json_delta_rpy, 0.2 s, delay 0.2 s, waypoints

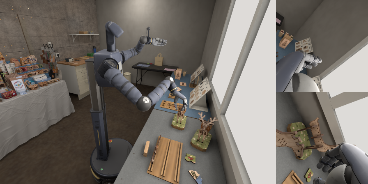R 592 -228 237, -10 -45 -89, 98 -21 0, 20, tips 15 30 124, 21 64 125, 4 65 125, -12 66 122, -28 67 109. L 514 291 669, 96 -25 -14, -25 -97 0, 96, tips 15 12 123, 21 -106 124, 4 -106 125, -13 -107 122, -28 -104 102. Base. Camera 300 -1036 744, -2 90 -43, 100 4 3

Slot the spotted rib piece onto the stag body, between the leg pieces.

{"right": {"position": {"x": -58.8, "y": -73.9, "z": -32.4}, "rotation": {"roll": 0.4, "pitch": 0.4, "yaw": -1.3}, "grip": 0.20, "thumb": {"thumb_x": -0.1, "thumb_y": 1.1, "thumb_z": -0.2}, "index": {"index_x": 0.0, "index_y": 0.1, "index_z": 0.0}, "middle": {"middle_x": 0.0, "middle_y": 0.2, "middle_z": 0.1}, "ring": {"ring_x": 0.0, "ring_y": 0.4, "ring_z": 0.0}, "little": {"little_x": 0.1, "little_y": -0.4, "little_z": 0.0}}, "left": {"position": {"x": -0.5, "y": 0.3, "z": 0.9}, "rotation": {"roll": 0.0, "pitch": 0.0, "yaw": 0.1}}, "base": {"forward": 0.0, "left": 0.0, "turn_left": 0.1}}
